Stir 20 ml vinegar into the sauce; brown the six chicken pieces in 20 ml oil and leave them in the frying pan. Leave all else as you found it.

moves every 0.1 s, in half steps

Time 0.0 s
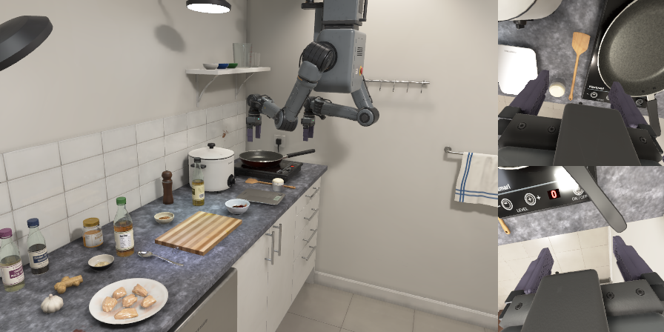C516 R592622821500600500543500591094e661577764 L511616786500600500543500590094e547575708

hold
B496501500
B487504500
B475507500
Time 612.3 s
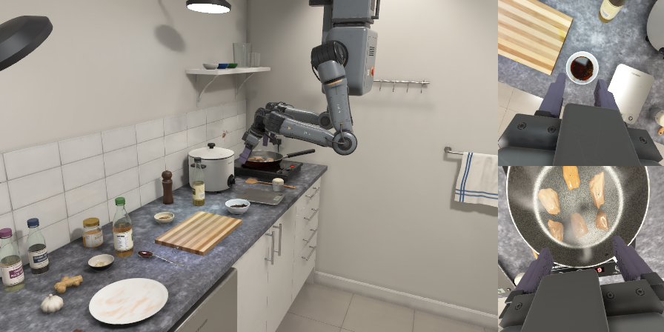C516 R533631825491599504542500591094e610584769 L497614667459591508520500598046e599584634

hold
hold
hold
hold
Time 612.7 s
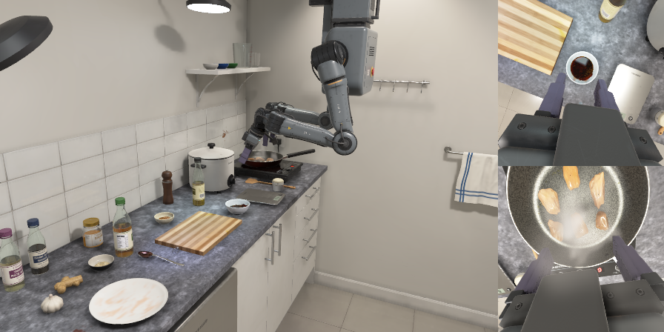C516 R533631825491599504542500591094e610584769 L497614667459591508520500598046e599584634

hold
hold
hold
hold
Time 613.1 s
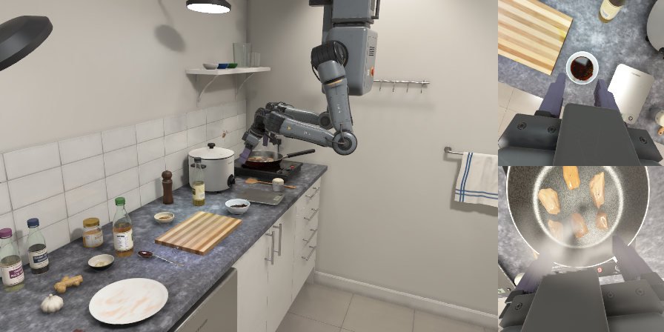C516 R533631825491599504542500591094e610584769 L497614667459591508520500598046e599584634

hold
hold
hold
hold
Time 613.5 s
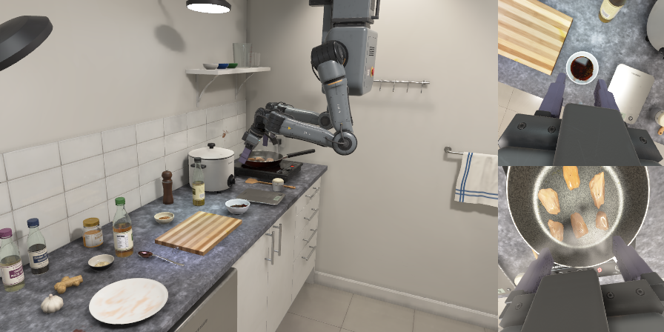C516 R533631825491599504542500591094e610584769 L497614667459591508520500598046e599584634

hold
hold
hold
hold
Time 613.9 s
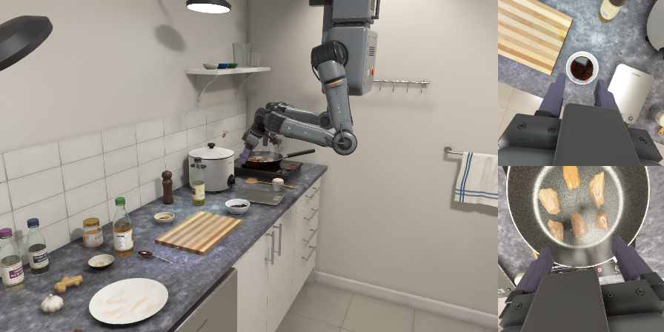C516 R533631825491599504542500591094e610584769 L497614667459591508520500598046e599584634

hold
hold
hold
hold
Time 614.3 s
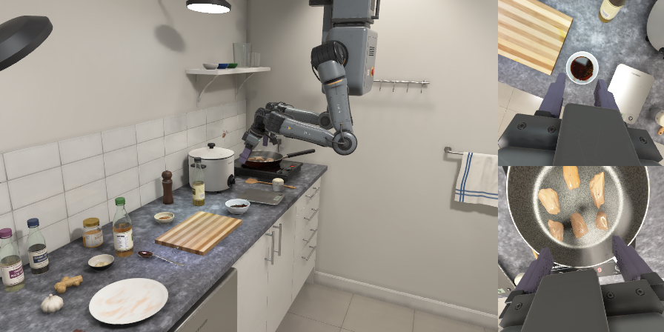C516 R533631825491599504542500591094e610584769 L497614667459591508520500598046e599584634

hold
hold
hold
hold
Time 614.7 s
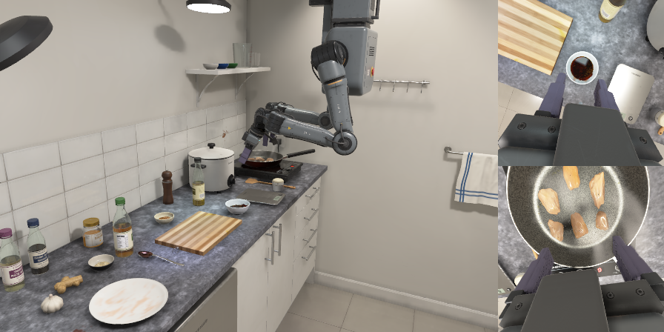C516 R533631825491599504542500591094e610584769 L497614667459591508520500598046e599584634

hold
hold
hold
hold
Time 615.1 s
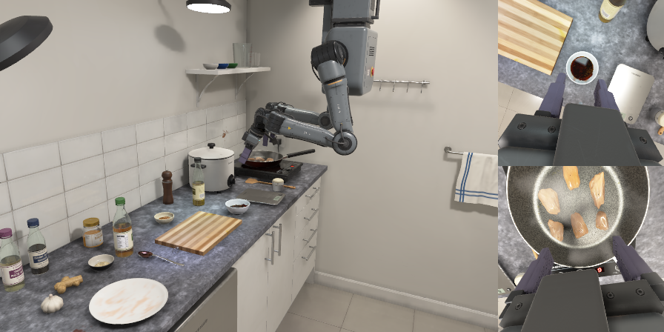C516 R533631825491599504542500591094e610584769 L497614667459591508520500598046e599584634

hold
hold
hold
hold
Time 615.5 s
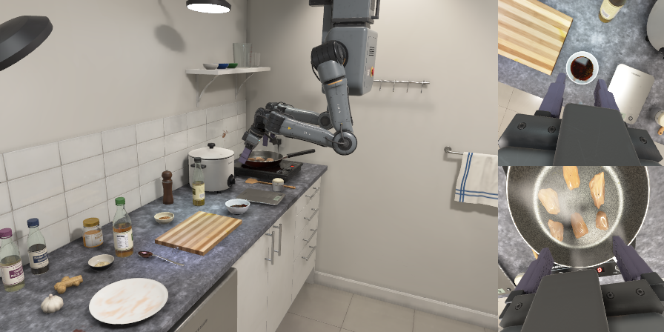C516 R533631825491599504542500591094e610584769 L497614667459591508520500598046e599584634

hold
hold
hold
hold
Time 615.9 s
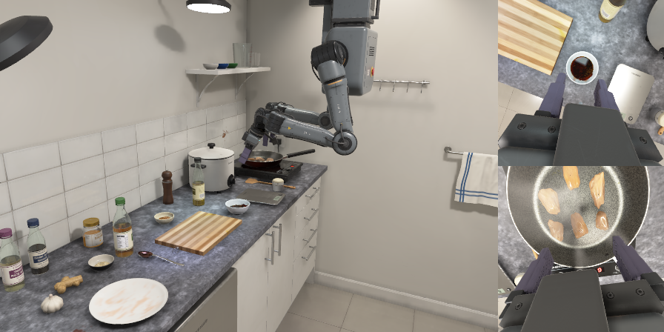C516 R533631825491599504542500591094e610584769 L497614667459591508520500598046e599584634

hold
hold
hold
hold
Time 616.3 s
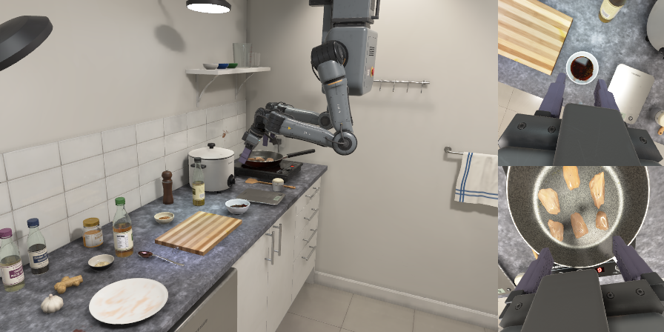C516 R533631825491599504542500591094e610584769 L497614667459591508520500598046e599584634

hold
hold
hold
hold
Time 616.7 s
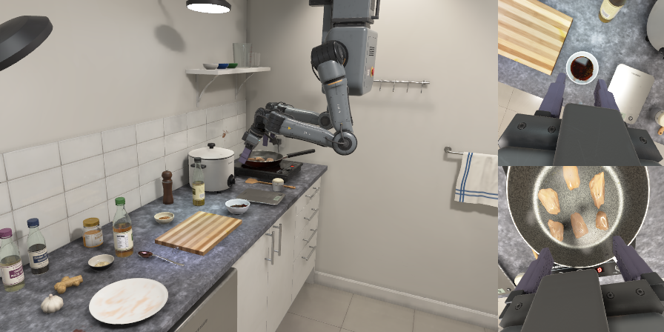C516 R533631825491599504542500591094e610584769 L497614667459591508520500598046e599584634

hold
hold
hold
hold
